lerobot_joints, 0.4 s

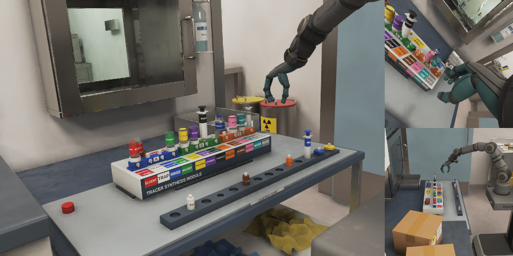R joints 37 27 8 85 24 37 -46, 551 -225 968, 1 -1 -100, 100 -1 1, 30, tips 13 18 104, 20 60 105, 6 61 105. Torso joints 501. Base. Camera -69 567 1145, 77 -59 -25, -62 -78 -7
{"j1.pos": 37.4, "j2.pos": 27.3, "j3.pos": 7.9, "j4.pos": 84.8, "j5.pos": 23.7, "j6.pos": 37.4, "j7.pos": -46.1, "grip.pos": 37, "thumb_x.pos": 12.9, "thumb_y.pos": 18.0, "thumb_z.pos": 104.2, "index_x.pos": 20.3, "index_y.pos": 60.4, "index_z.pos": 105.4, "middle_x.pos": 5.7, "middle_y.pos": 60.5, "middle_z.pos": 104.9, "t1.pos": 500.9, "forward.pos": 0.0, "left.pos": 0.0, "turn_left.pos": 0.0}

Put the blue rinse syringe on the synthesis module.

{"j1.pos": 52.0, "j2.pos": 19.3, "j3.pos": 14.3, "j4.pos": 107.8, "j5.pos": 38.1, "j6.pos": 29.1, "j7.pos": -69.1, "grip.pos": 37, "thumb_x.pos": 13.0, "thumb_y.pos": 17.7, "thumb_z.pos": 104.2, "index_x.pos": 20.4, "index_y.pos": 60.9, "index_z.pos": 104.9, "middle_x.pos": 5.7, "middle_y.pos": 60.6, "middle_z.pos": 104.9, "t1.pos": 500.9, "forward.pos": -0.1, "left.pos": 0.2, "turn_left.pos": 0.0}
